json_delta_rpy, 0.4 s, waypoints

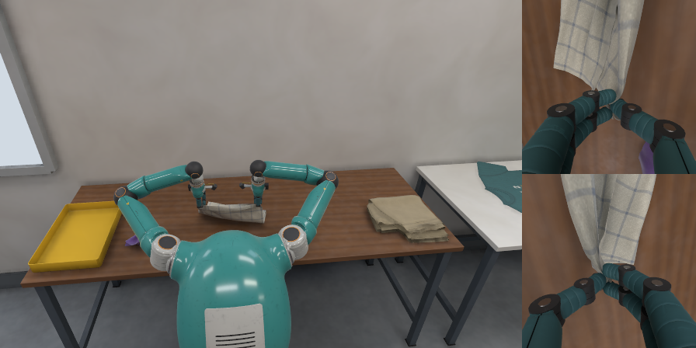R 455 -137 941, 30 -2 -95, 95 -9 30, 0, tips 0 -12 144, 12 0 146, -12 0 146. L 469 127 945, 31 -2 -95, -95 8 -31, 0, tips 0 10 145, 12 -1 146, -12 -3 147. Base. Camera -826 -10 1877, 85 -9 -52, -11 -99 0

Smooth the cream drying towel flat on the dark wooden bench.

{"right": {"position": {"x": 29.8, "y": -3.3, "z": 50.0}, "rotation": {"roll": -0.6, "pitch": -7.1, "yaw": 4.3}, "thumb": {"thumb_x": 0.0, "thumb_y": 23.9, "thumb_z": -13.4}, "index": {"index_x": 0.0, "index_y": -19.2, "index_z": -11.1}, "middle": {"middle_x": 0.0, "middle_y": -20.1, "middle_z": -11.8}}, "left": {"position": {"x": 9.9, "y": -1.1, "z": 50.0}, "rotation": {"roll": -0.9, "pitch": -6.9, "yaw": 3.7}, "thumb": {"thumb_x": 0.0, "thumb_y": -26.2, "thumb_z": -14.7}, "index": {"index_x": 0.0, "index_y": 18.6, "index_z": -10.5}, "middle": {"middle_x": 0.0, "middle_y": 20.4, "middle_z": -11.0}}, "base": {"forward": -0.5, "left": 0.1, "turn_left": 0.0}}
